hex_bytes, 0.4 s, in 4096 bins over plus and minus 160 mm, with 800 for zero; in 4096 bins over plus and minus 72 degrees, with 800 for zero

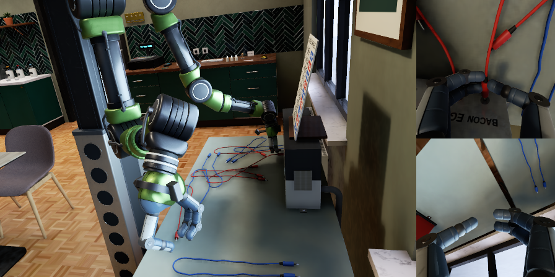R -98 381 456, 13 99 -9, 64 -2 77, 24, tips 0 -21 129, 12 20 130, -12 20 131. L 263 648 1388, 9 99 -13, 26 10 96, 4, tips 0 11 126, 12 -9 130, -12 -11 130. Base. Camera 679, -4 36 93, 99 11 0

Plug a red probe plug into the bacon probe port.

800800800800800800CDF8008008008008008008008008007CE800801800800800FFF8008008008008008008008008007FD800801
